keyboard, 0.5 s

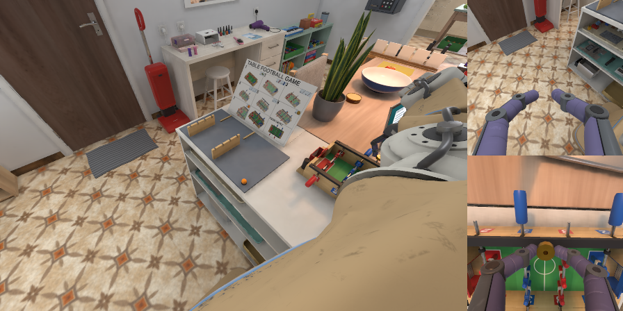R 573 538 478, 0 100 -1, 64 0 -76, 20, tips 0 -18 146, 0 19 146. L -544 438 -26, -7 64 76, 100 0 9, 17, tips 0 17 146, 0 -17 146. Base. Head -40 48. Camera 654, 0 74 67, 100 0 0

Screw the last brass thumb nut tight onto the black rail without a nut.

R> f4 x15
